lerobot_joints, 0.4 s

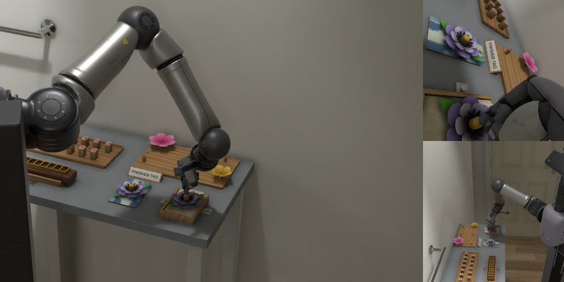R joints 125 35 -64 114 -87 72 19, 236 -455 845, 1 0 -100, 96 27 1, 0, tips 18 37 67, 15 38 104, 5 37 62, -9 34 56. Torso joints 759. Base. Camera -1149 -189 1753, 86 -20 -48, -20 -98 5
{"j1.pos": 125.3, "j2.pos": 34.8, "j3.pos": -64.3, "j4.pos": 113.9, "j5.pos": -86.8, "j6.pos": 72.5, "j7.pos": 19.3, "grip.pos": 0, "thumb_x.pos": 17.7, "thumb_y.pos": 37.2, "thumb_z.pos": 67.4, "index_x.pos": 14.8, "index_y.pos": 38.1, "index_z.pos": 103.7, "middle_x.pos": 5.0, "middle_y.pos": 37.0, "middle_z.pos": 62.3, "ring_x.pos": -8.7, "ring_y.pos": 33.8, "ring_z.pos": 56.1, "t1.pos": 758.7, "forward.pos": 0.0, "left.pos": 0.0, "turn_left.pos": 0.0}

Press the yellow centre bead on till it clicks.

{"j1.pos": 127.8, "j2.pos": 30.6, "j3.pos": -69.1, "j4.pos": 116.8, "j5.pos": -89.2, "j6.pos": 75.0, "j7.pos": 21.5, "grip.pos": 0, "thumb_x.pos": 18.1, "thumb_y.pos": 36.8, "thumb_z.pos": 67.5, "index_x.pos": 14.3, "index_y.pos": 40.6, "index_z.pos": 105.2, "middle_x.pos": 5.0, "middle_y.pos": 37.0, "middle_z.pos": 62.7, "ring_x.pos": -8.8, "ring_y.pos": 34.1, "ring_z.pos": 56.0, "t1.pos": 758.3, "forward.pos": -0.2, "left.pos": -0.1, "turn_left.pos": 0.0}
